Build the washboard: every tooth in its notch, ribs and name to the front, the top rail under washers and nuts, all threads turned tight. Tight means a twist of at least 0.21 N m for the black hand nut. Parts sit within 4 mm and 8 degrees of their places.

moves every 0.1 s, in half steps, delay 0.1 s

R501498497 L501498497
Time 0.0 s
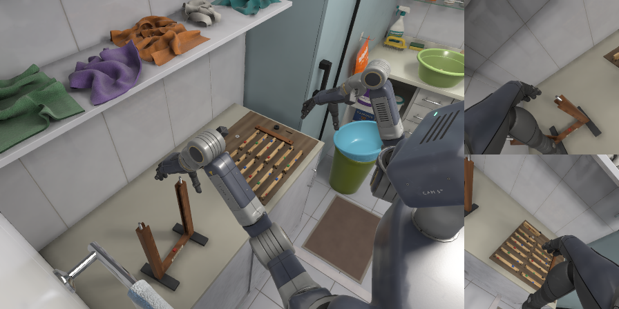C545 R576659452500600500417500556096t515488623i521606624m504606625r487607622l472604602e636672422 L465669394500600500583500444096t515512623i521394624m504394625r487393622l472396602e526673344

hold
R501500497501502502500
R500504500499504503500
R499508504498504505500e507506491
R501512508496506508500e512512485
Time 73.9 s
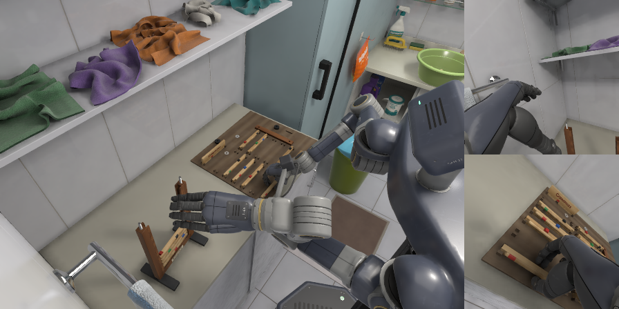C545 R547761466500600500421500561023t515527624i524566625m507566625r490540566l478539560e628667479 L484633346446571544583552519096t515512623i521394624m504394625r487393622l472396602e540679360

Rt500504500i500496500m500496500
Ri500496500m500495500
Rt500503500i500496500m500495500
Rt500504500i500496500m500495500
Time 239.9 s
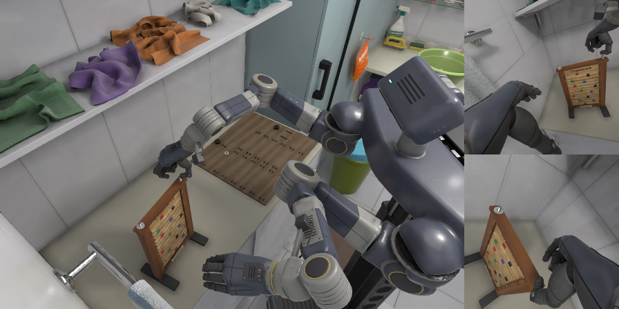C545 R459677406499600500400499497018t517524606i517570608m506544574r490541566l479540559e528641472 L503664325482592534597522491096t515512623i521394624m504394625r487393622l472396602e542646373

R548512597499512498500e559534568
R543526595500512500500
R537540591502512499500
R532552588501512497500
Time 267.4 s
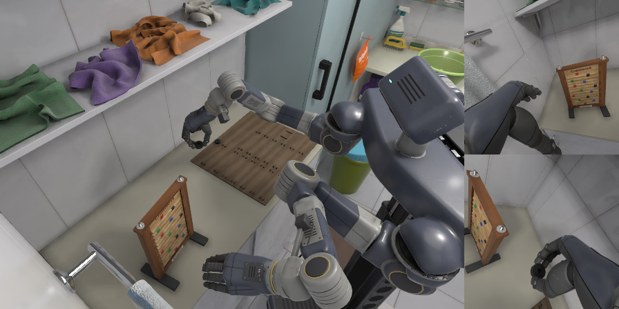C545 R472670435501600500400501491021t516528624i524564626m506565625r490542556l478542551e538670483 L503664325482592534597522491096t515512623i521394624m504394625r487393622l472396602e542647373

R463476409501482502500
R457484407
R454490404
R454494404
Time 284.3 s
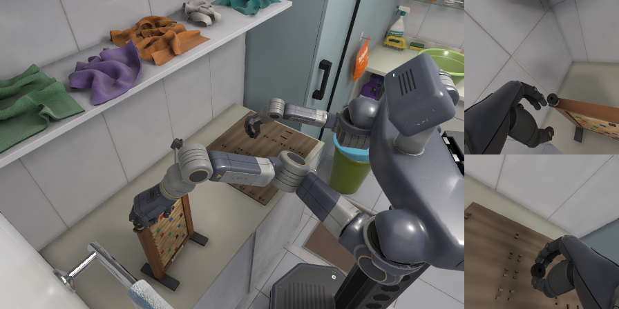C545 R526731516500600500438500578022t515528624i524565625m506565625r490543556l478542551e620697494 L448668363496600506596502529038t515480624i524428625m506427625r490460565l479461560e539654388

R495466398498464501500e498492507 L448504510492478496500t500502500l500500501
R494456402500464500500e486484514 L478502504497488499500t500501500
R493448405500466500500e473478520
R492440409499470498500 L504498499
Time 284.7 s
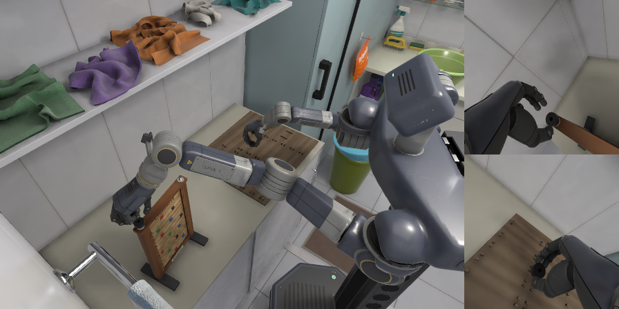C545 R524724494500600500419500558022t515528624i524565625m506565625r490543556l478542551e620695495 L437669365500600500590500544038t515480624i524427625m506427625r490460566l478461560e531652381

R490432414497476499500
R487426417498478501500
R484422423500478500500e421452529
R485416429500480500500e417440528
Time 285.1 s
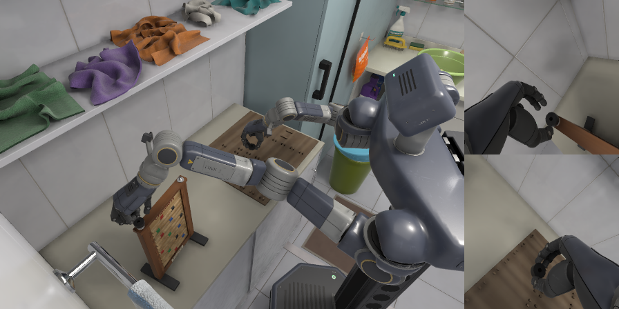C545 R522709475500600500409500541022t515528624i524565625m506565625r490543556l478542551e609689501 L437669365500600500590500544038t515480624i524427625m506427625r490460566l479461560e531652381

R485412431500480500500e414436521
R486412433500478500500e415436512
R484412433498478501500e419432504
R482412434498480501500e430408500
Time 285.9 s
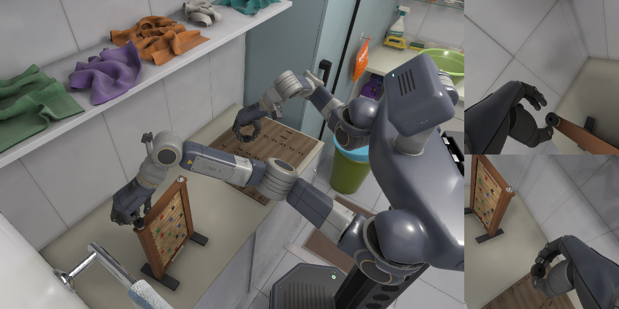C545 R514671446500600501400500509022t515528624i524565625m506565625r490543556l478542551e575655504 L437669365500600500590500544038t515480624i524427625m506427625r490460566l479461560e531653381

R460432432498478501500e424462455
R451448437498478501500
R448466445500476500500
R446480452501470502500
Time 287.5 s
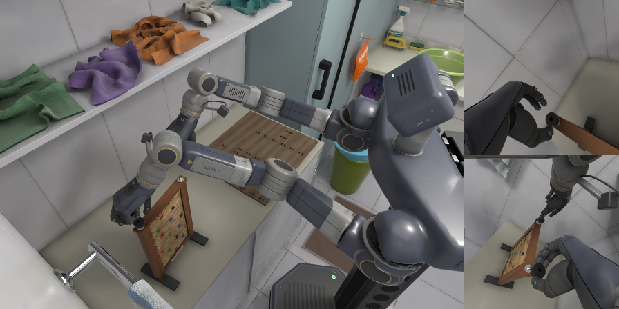C545 R464664410500600500438500422022t515528624i524565625m506565625r490543556l478542551e534651467 L437669365500600500590500544038t515480624i524427625m506427625r490460566l479461560e532653381

R482536492
R495518498
hold
hold
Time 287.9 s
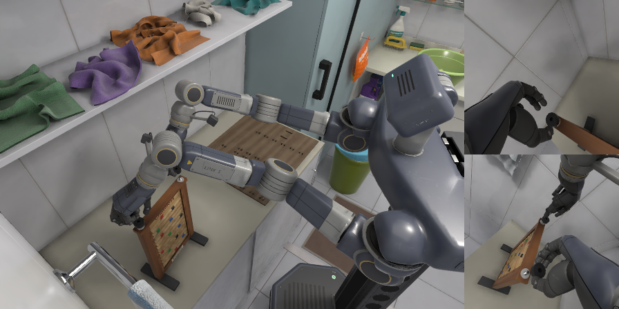C545 R458671408500600500444500417022t515528624i524565625m506565625r490543556l478542551e532654462 L437669365500600500590500544038t515480624i524427625m506427625r490460566l479461560e532653381

hold
hold
hold
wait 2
R511508494 L504506499t500498500i500501500m500501500
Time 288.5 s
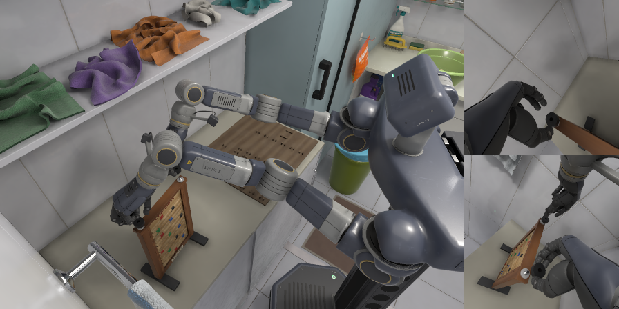C545 R458671408500600500444500417022t515528624i524565625m506565625r490543556l478542551e532654463 L437669365500600500590500544038t515480624i524427625m506427625r490460566l479461560e532653381

R516518492 L504514499t500492499i500503500m500504499r500500498l500500499
R513518495 L504518499t500497500i500501500m500502500r500500499l501500500
R506512498 L504518499t500492499i499504500m500504499r500500498l500500498
R503508497t499515496i499493498m501491496 L504516499t500503500i500500501m500499500r500500501l500500501
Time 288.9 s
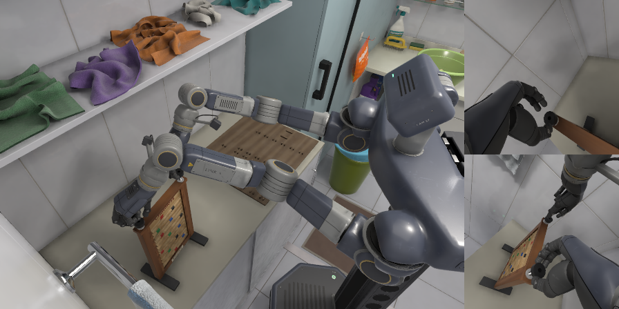C545 R460674407500600500444500417022t515528624i524565625m506565625r490543556l478542551e532657464 L437672365500600500590500544031t515475624i524429625m506430625r490460565l479461559e532654382

R503506497 L502514499i500499500
R504506499 L502514499t500505501i500499500m500498501l500500501
R502506499 L503514497
R502506499 L503510497
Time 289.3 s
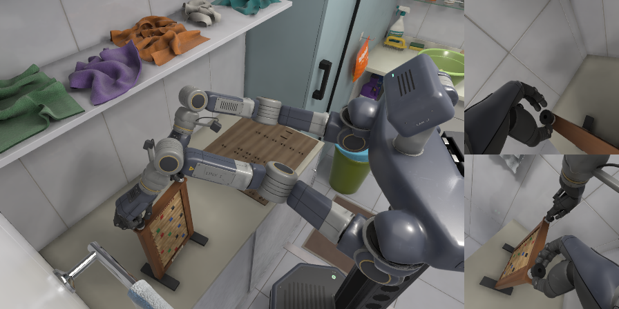C545 R460675407500600500444500417022t513528625i524565625m507565625r490543556l478542551e533658465 L437676365500600500590500544033t515477624i524429625m506429625r490460566l478461560e533657382

R502508499 L504506499
R504508499t502515496e501500502
R504506499 L502500499
L502500499
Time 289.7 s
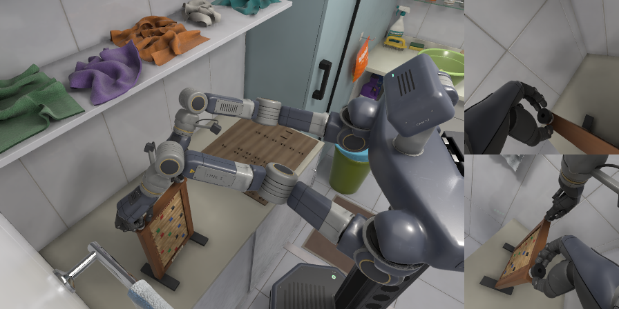C545 R460677407500600500444500417022t513528625i524565625m507565625r490543556l478542551e533659465 L437678365500600500590500544034t515478625i523429625m506429626r490460566l478461560e533658383

hold
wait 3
Rt503515496m499491497
L504498501
hold
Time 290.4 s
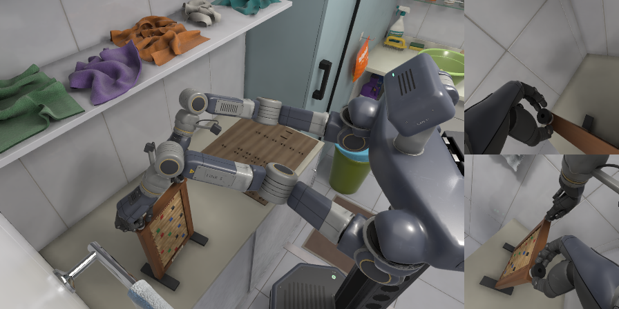C545 R460677407500600500444500417022t514528625i524565625m507565625r490543556l478542551e533659465 L437678365500600500590500544034t515478625i523429625m506429626r490460566l478461560e533658382

hold
hold
R502500499499500498500t503514496m500492497 Lt500494500i500505500m500505500
Rt503513497i499494499
Rt503512497i499495499m500493497 Lt500494500i500505500m500506500
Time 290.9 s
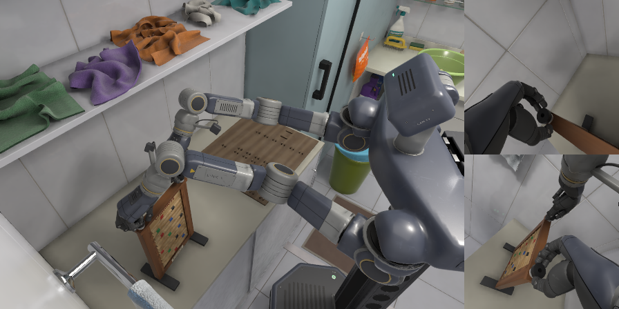C545 R460677407500600500444500417022t514528624i524565625m507565625r490543556l478542551e533659465 L438678365500600500590500544029t515475625i523431626m506431626r490460566l478461560e533658383

L502498499500502500500t500497499i500501499m500502499
R504500499500502500500t502511498m499493498 L502498499500504500500t501491498i500504499m500504498r500500498l501500498
R504500499500504500500 L504498499500504500500t501484495i499507498m500507497r500500497
R504500499500506500500i499495499 L504498499500506500500t502481494i499509498m500509497l501500497
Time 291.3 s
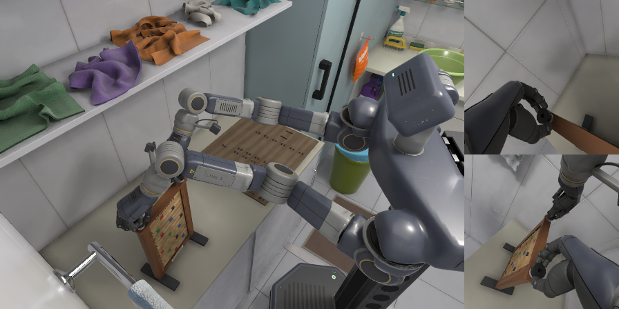C545 R460677407500600500443500418022t515528625i524565625m507565625r490543556l478542551e533659465 L437678365500600500591500542024t515472624i523434625m506433625r490460566l478461559e533658383

R504502499500514500500t502510498i499496499m500494498 L502498499500514500500t501481494i499510497m500510496r500500497
R504502499500540500500t502509498m500495498 L502498499500540500500r500500497l501500497e501486502
R504502499500568500500t502508498i499497499l501500501 L502498499500566500500t500488497i499506499m500507498r500500497
R504500499500582500500t502507498r500499501l501499502e508484516 L504496499501580502500i499505499r500500497l500500498e493490494
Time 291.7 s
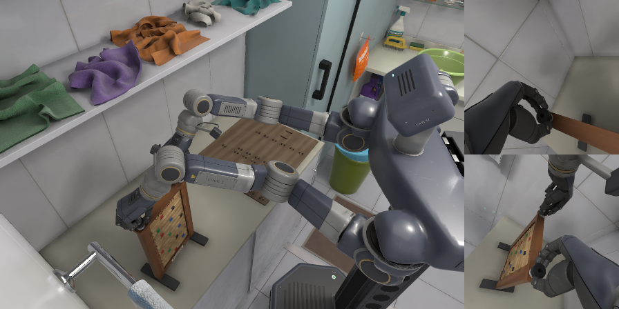C545 R460677407501600500426500432022t515528625i524565625m506566625r490543556l478542551e534659467 L437678365501600500598500521021t515471624i524435625m506434625r490460561l479461555e534657383

R504502499500584500500r500499502 L503498497501584502500r500500497l500500498e478472476
R504502499500582500500t502509498i499496499 L501498497500584500500t501488497m500506498l500500498
R504500499502582499500t502512497i499494499m500493498r500501500 L502498499500582500500t501489497i499504499r500499498l500499498
R501500497502584499500t502514496i499492498m500491497r500501499l500501499e482466456 L502498499500582500500t500490497m500505498
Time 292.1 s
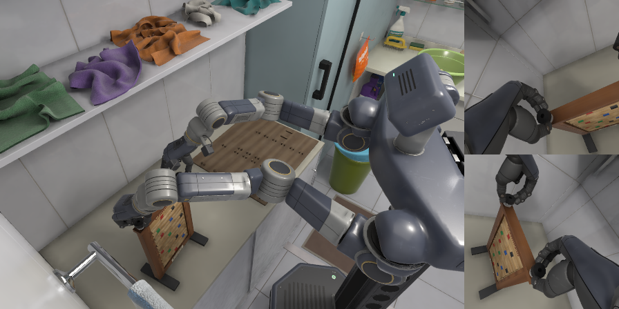C545 R460678407501600499401500488022t515528624i523566625m506566625r490542558l479541552e534655468 L438678365500600500592500460022t515472624i523435625m506434625r491460558l479461553e530651379

R501500497503578501500r500501498 L502498499500576500500t500489497l500499499
R504500499501548502500i499493498 L502498499500548500500t500487497i500504499r499499499l500499499
R504500499500516500500m500493498 Lt500485496i500505499m500505498
Lt500486496r499499499l500499499
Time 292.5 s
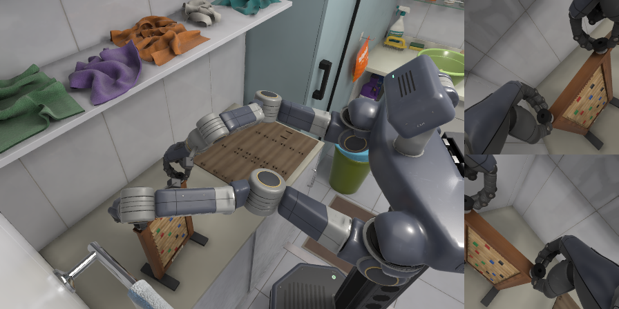C545 R460678407500600500405500533022t515528624i523565625m507565625r490543556l478542551e531650460 L437678365500600500565500424022t516472624i523435625m506435625r490459557l478459552e522647367

Lt500485496r500499499
Rt502510498i499495499m499494498 Lt500488497i499504499
R502500499500494500500t500503499i500498499m500498499 L503498501501492502500t500496499i500501499m500501499
R502500499500480500500t500499500i500501500m500501500 L503498501501478502500t500501500i500499500m500499500r500501501l500501500e512500521
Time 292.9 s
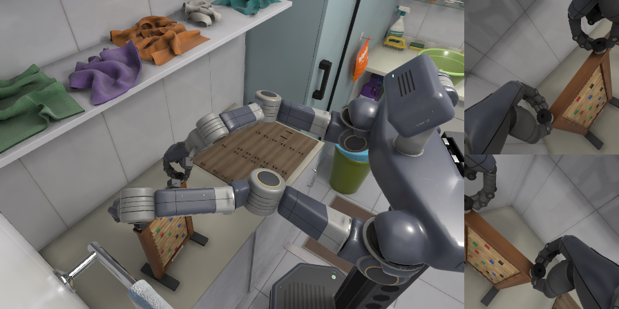C545 R460678407500600500405500532022t515528624i524565625m506566625r490543556l478542551e531650459 L438678365500600500566500424022t516472624i524436625m506435625r490458556l478458551e521647366

R504500499500448500500t500498500i500502500m501502500 L503498501500446500500t500502500i500497500m500498500
R504500501500416500500t500497500i500504500m500504500 L503500501499416498500t500503500i500496500m500497500
R503500503498404501500t500496500i500505500m500504500 L503500501497404499500t500504500i500495500m500496500
R501498502498402501500e511528526 L503498501498400501500e536532546
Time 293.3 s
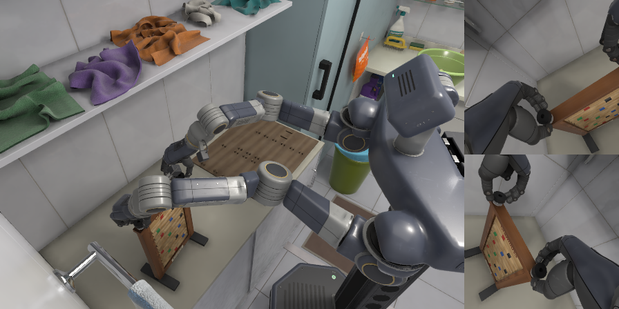C545 R460678407501600500401501486028t515525624i524568625m507569625r490543556l478542551e533654466 L437678365501600501592500462028t515475624i524432625m506431625r490459557l478459551e527650376

R500498500500402500500t500498500r500500503l500500502 L504500499498400501500r500500502l501500501
R502498499500402500500r500498506l501498505 L502500495498402501500i500499500m500499500r500501504l501501505
R503498497500400500500r500499504l500499503 L501500496500402500500l500500504
R501498497499406503500r500497504l501498505 L501500497500408500500r500500506l500501503
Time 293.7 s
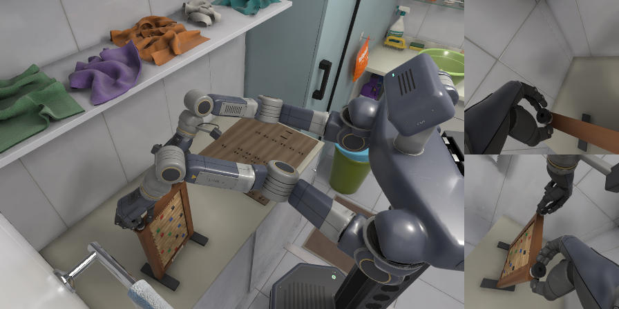C545 R460678408501600500436501423033t515523624i524571625m507571625r490542560l478540555e534659467 L438678365500600500594500535034t515478624i524429625m506429625r490460560l479460554e533657383

R503500497499442503500r500498504l500499504 L502498495499442503500r500500504l500500502
R503498497501480502500l501499503 L502498495501478502500r500499503l500500503
Rl500500502 Lr500500502l500500502
Rr500501501 Ll500500502
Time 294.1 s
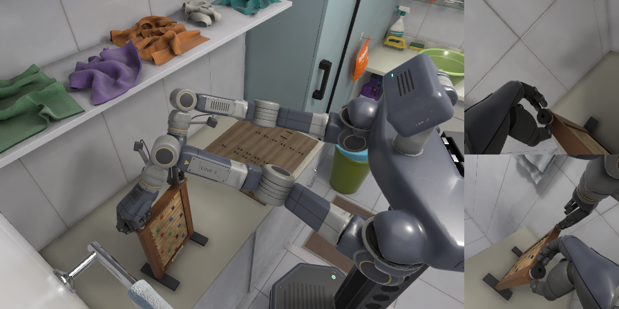C545 R460678407500600500467500405033t515523624i524571625m507571625r490540565l479539559e531657460 L437678365500600500576500565034t515478624i524429625m507429625r490460564l478460557e531658380

Rr500501501
Ll501500501
R502502499 Ll501501501
R502502499 L502500499
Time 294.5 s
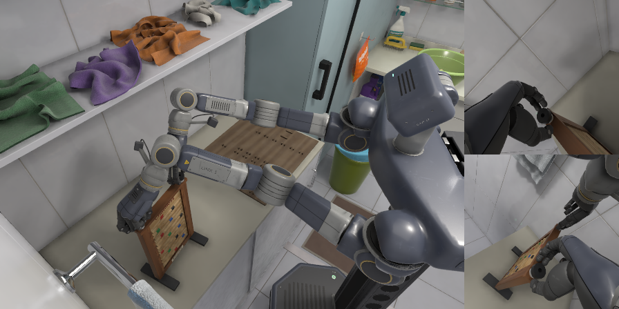C545 R460678407500600500467500406033t515523624i524571625m507571625r490540566l478539560e531657460 L437678365500600500576500565034t515478624i524429625m507429625r490460566l478460559e531657380

hold
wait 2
Rt500505500i500496500m500495500 Lt500495500i500504500m500505500
hold
Rt500505500i500496500m500495500 Lt500495500i500504500m500505500
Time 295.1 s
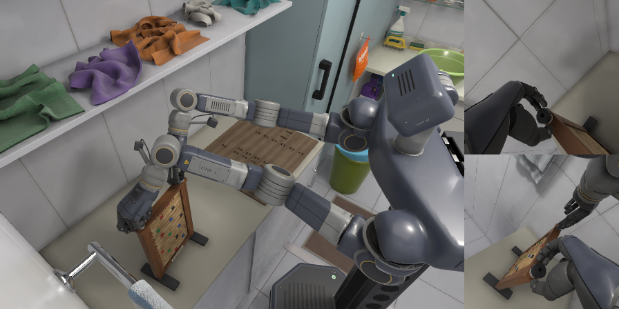C545 R460678407500600500467500406032t515523624i524570625m507570625r490540566l478539560e531657460 L437678365500600500576500565032t515477624i524430625m506430625r490460566l479461559e531657380

Rt500504500i500496500m500496500 Lt500498500m500501500
Rt500507498i500498499m499497498r500500499l501500499 Lt500496499m500502499
Rt501514496i499495498m499494497r500500497l501500497 Lt500491497i499503499m500504498r500500497l500500498
Rt502519494i499493498m499492496 Lt500492498l501500497
Ri499492498m500491497r500500497 Lm500505498r500500497
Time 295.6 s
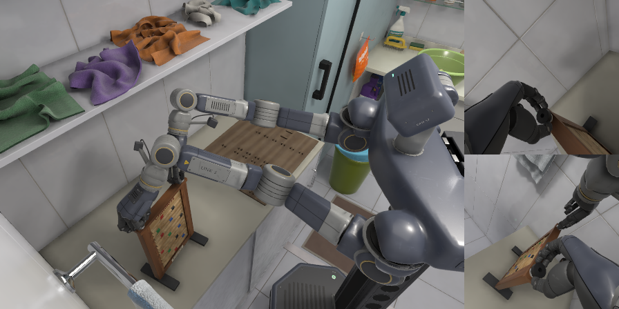C545 R460678407500600500467500406024t515528624i524566625m506566625r490540565l479539559e531657460 L437678365500600500576500565024t515473624i524434625m507433625r490460566l479461559e531657380

Ri499491498m500490497r500500497l500500498 Lt500491498i500504499m499506498r500500497l501499497
Rt501518495l501500498 Lt501489497r500500497
R504498499500502500500r500500497l501501498 L503498497500502500500r500500497l500500498
R504498499500504500500l500501498 L503498497500504500500t500488497i499505499m500507498r500500497l500500498
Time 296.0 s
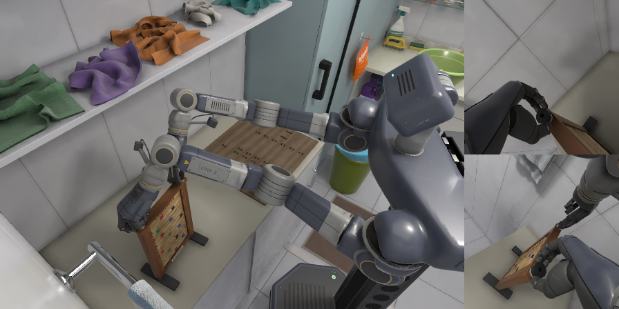C545 R460678407500600500467500406021t515529624i524565625m506565625r490540561l479539555e531657460 L437678365500600500576500565022t516471624i524434625m506433625r490460561l479460555e531657380

R504498499500506500500t501517495i498493498m500492497r500501497l500500498 L503498497500506500500l500500498
R502498499500508500500t501516495l500500498 L503498497500508500500r500499498l500499498e501494502
R502498499500530500500t502514495i499494498m500493497r500501498l500501498 L504498499500528500500
R502498499502566499500t502514496 L504498499500566500500
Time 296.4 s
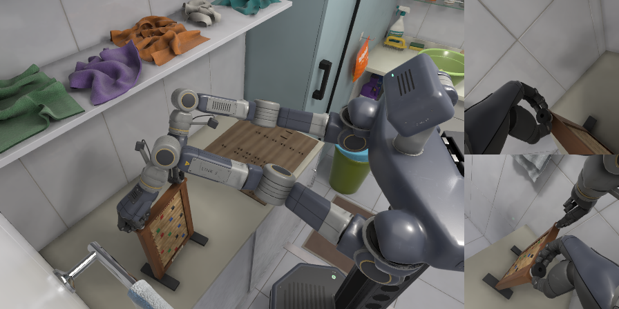C545 R460678407500600500463500407022t515529624i523566625m506565625r490541558l479540553e531658461 L437678365500600500579500562022t516471624i523435625m506434625r491460558l479460553e531657381

R502498499502590499500r499501499l500501499 L504498499500592500500r499499499l500499499
R504498499501598502500t501517495i499493498m500492497l500501499e518480538 L503498497500598500500t500487497i500505499m500507498e496474495
R504498499500600500500t501518495i498492498m500491497r500501499 L501500497500600500500t500485496i499506498m500508497
R502498499500600500500r500501499 L501498497501600502500t500483495i499507498m500509497r500499499l500499499
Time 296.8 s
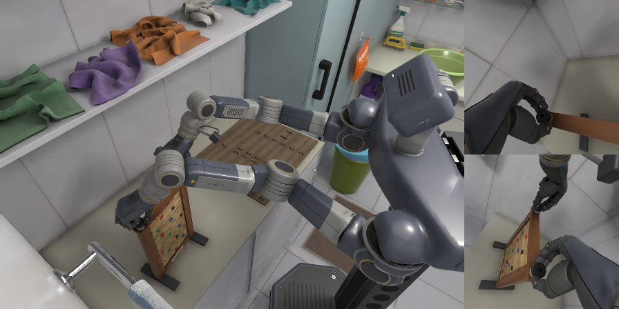C545 R460678407500600501417500444022t515529624i524566625m506565625r490542557l478541551e535658469 L437678365501600500600499506022t516471624i523435625m506434625r490459557l478459552e533655383

R501500497500600500500i498491498e486464467 L501498497501600502500t500485496i499505499m500507498
R501498497500600500500t502517495 L501498497499600503500t500484495m500508498r500498499e447466426
R500498500498578501500t502516495i499492498 L501498497501578502500t500483495i500505499
R500498500498538501500m499491497 L500498500500538500500t499484495m500507497
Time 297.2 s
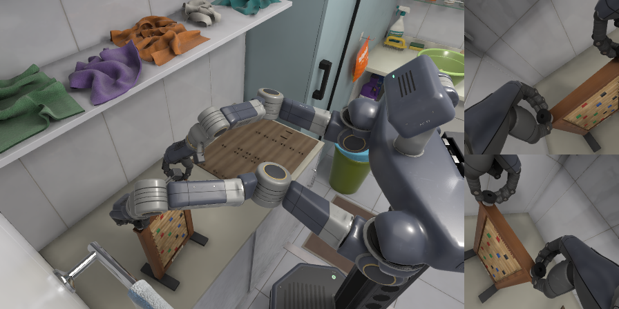C545 R460678407500600500401500516022t515529624i524566625m507566625r490543556l478542551e532650463 L438678365500600500577500436022t516472624i523436625m506435625r490458556l478458551e524648371

R503498501500510500500t502515496i499493498m499492497 Lt498486496
Rt503514496i499494498 Lt498487496i499504498m500506497
Rm500493497 L503498501500500500500t498488497i499503499
Lm499505498
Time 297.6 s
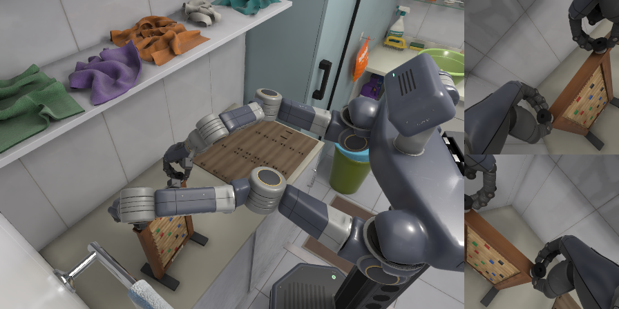C545 R460678407500600500406500533022t514529624i524565625m506565625r490543556l478542551e531648460 L437678365500600500565500424021t516472624i524436625m507435625r490457556l478458551e522646367

Rt502514496 Lt498486496i499504499m499506498
Lt499485496
hold
R504496499
Rt502515495
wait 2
Rt502515496i498492498m500491497 L504498499500500500500
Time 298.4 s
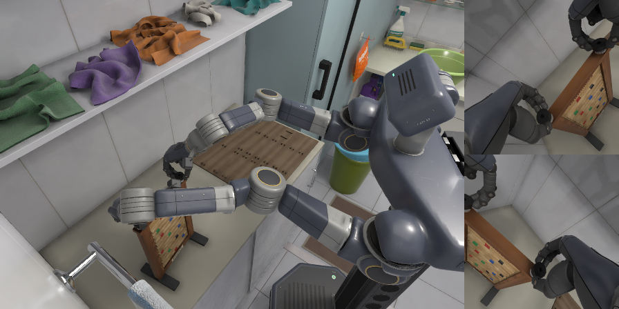C545 R460678407500600500405500533022t515529624i524566625m506566625r490543556l478542551e531648460 L437678365500600500565500424022t516472624i523436625m506435625r490457556l478458551e522646367

hold
Lt498486496
Rt502516495 L503498501
R503496501500498500500t501510497i499495499m500495498 L503498501498496501500t499491498i500502500m500504499
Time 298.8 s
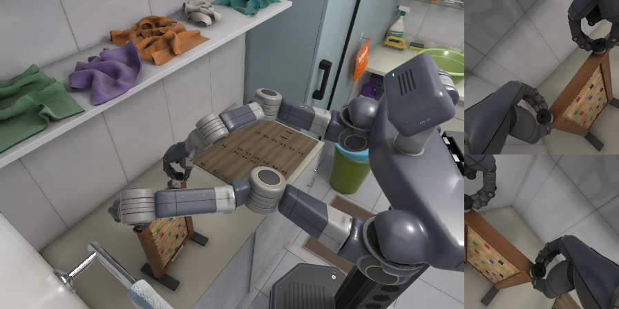C545 R460678407500600500405500533022t515529624i524566625m507565625r490543556l478542551e531648460 L438678365500600501565501424022t516472624i523436625m506435625r490457556l478458551e522646367

R503496501500490500500t500502500i500499500m500499500 L500498500498490501500t500499500i500501500m500501500
R503496501500472500500t500499500i500501500m500501500 L500500500497470499500t500501500i500499500m500499500
R503498501500438500500t500498500i500503500m500503500 L501500502497436499500t500502500i500497500m500497500
R503498501500412500500t499497500i500504500m500504500e520530548 L503500501497412499500t500502500i500496500m500495500e542528561
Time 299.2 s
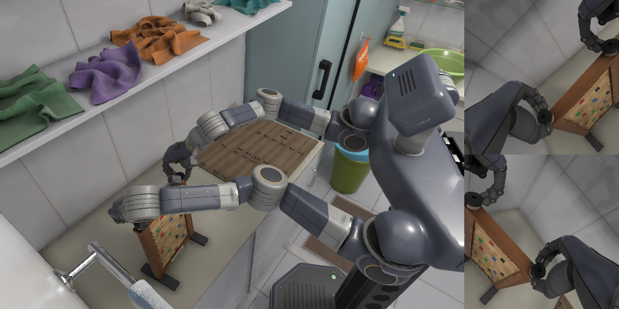C545 R460678407500600500401500516025t515527624i524567625m507567626r490543556l478542551e532649462 L437678365500600500577500436025t515474625i524435625m506434625r490457556l478458551e523647370

R503500503498404501500i500503500m500504500 L505500502500402500500t500503500i500496500
R503498503498402501500t499498500i500501500 L504500501500400500500i500498500
R502500499500400500500t500498500r500498503l500500502 L502500499497400499500i500499500m500499500r500501502l500501501
R501500497500400500500i500501500m500501500r500497503l500500503 L501500497497400499500i500499500m500499500r500503503l501503503e507520508
